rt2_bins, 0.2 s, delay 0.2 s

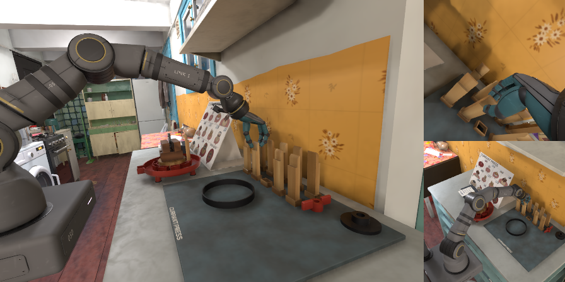R 679 84 128, 5 0 -100, 100 0 5, 18, tips 12 24 105, 18 55 105, 4 55 105. Base. Camera 353 -484 282, 29 93 -20, 95 -31 -8

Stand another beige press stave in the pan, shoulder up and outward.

0 128 128 128 128 128 128 230 128 133 128 128 125 128 128 124 128 128 128 128
